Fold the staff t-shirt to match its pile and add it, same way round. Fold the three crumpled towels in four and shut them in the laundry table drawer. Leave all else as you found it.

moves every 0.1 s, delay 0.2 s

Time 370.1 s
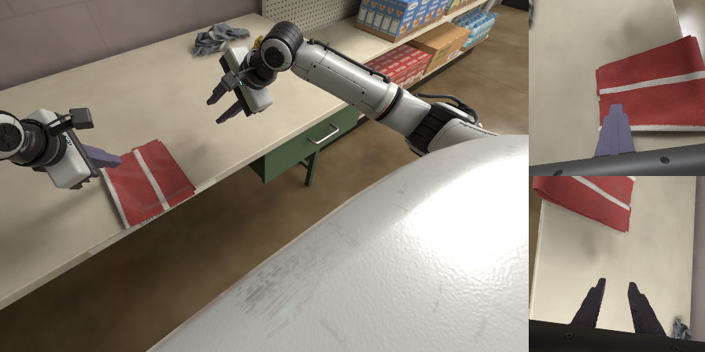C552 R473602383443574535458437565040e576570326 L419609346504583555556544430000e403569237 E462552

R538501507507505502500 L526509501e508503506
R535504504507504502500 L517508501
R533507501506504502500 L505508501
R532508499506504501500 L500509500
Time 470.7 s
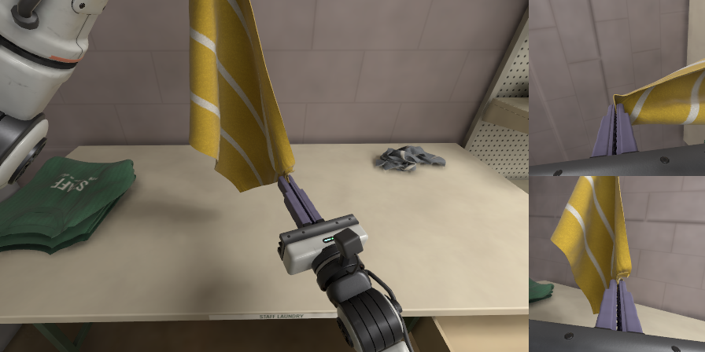C534 R509572352466485593594500534019e562617230 L482480373485517597500598483002e439521298 E500534

R497505494501497500500
R498503496501498500500
hold
hold
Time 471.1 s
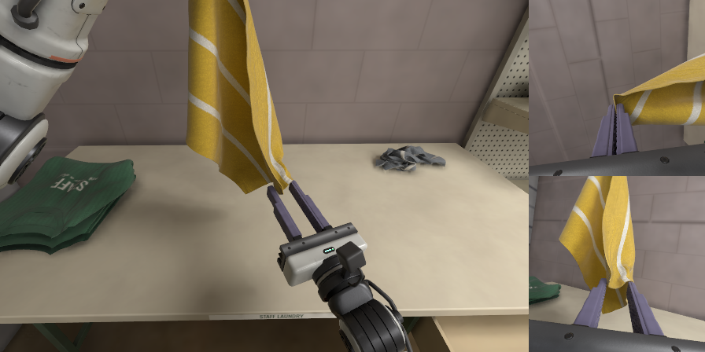C534 R507574350462483591592500538036e565617228 L482480373485517597500599483002e439521298 E500534

hold
hold
hold
hold
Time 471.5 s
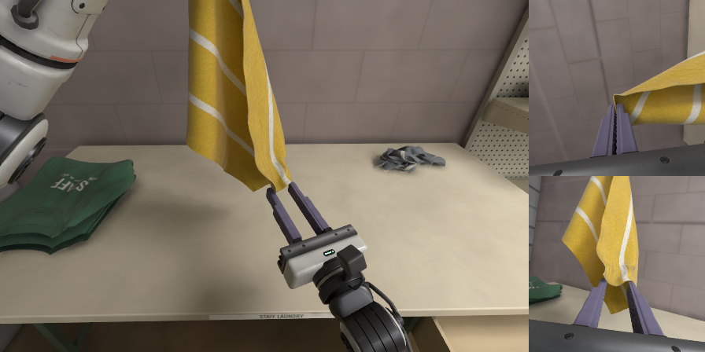C534 R507574350462483591592500539036e565617228 L482480373485517597500599483002e439521298 E500534

hold
hold
hold
hold
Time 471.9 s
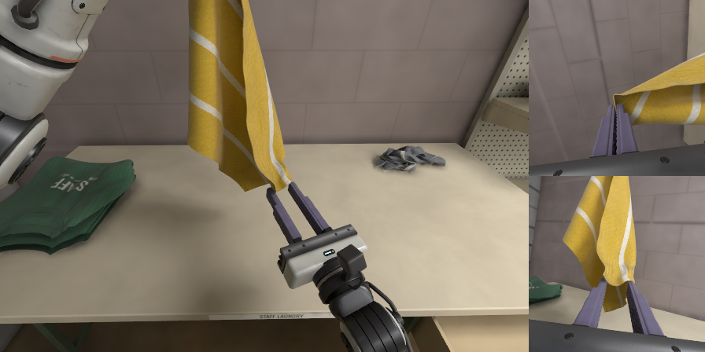C534 R507574350462483591592500539036e565617228 L482480373485517597500599483002e439521298 E500534

hold
hold
hold
hold
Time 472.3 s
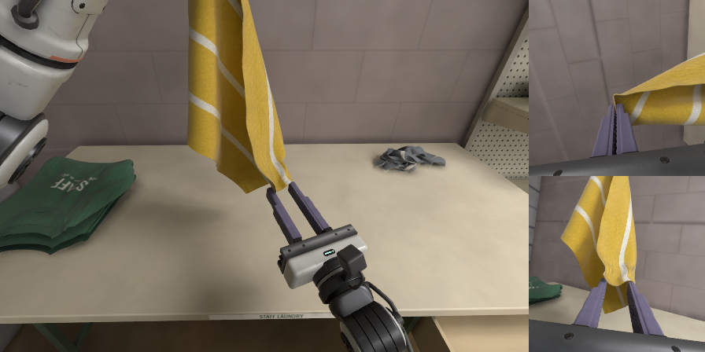C534 R507574350462483591592500539036e565617228 L482480373485517597500599483002e439521298 E500534

hold
hold
hold
hold
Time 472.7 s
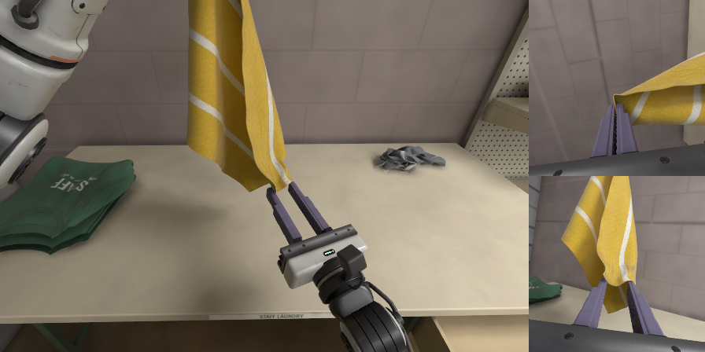C534 R507574350462483591592500539036e565617228 L482480373485517597500599483002e439521298 E500534

hold
hold
hold
hold
